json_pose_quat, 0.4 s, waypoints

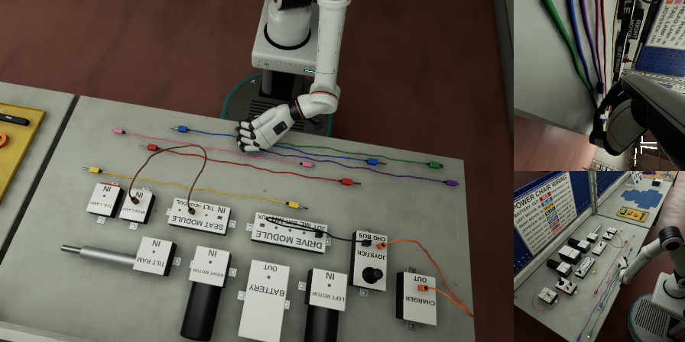R 467 -87 864, -26 -80 -55, 95 -30 -1, 3, tips 25 49 154, 25 83 157, 9 62 94, -14 58 84, -30 58 76. Base. Camera 968 47 1790, -37 -6 -93, -18 98 1
{"arm": {"position": [0.467, -0.087, 0.864], "rotation": [0.278, 0.709, 0.520, -0.385], "gripper": 0.003, "thumb": [0.025, 0.049, 0.154], "index": [0.025, 0.083, 0.157], "middle": [0.009, 0.062, 0.094], "ring": [-0.014, 0.058, 0.084], "little": [-0.030, 0.058, 0.076]}, "base": [0.000, 0.000, 0.000]}

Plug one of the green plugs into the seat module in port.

{"arm": {"position": [0.467, -0.137, 0.905], "rotation": [0.285, 0.709, 0.518, -0.385], "gripper": 0.000, "thumb": [0.026, 0.064, 0.147], "index": [0.028, 0.067, 0.148], "middle": [0.009, 0.063, 0.090], "ring": [-0.015, 0.059, 0.080], "little": [-0.030, 0.059, 0.072]}}
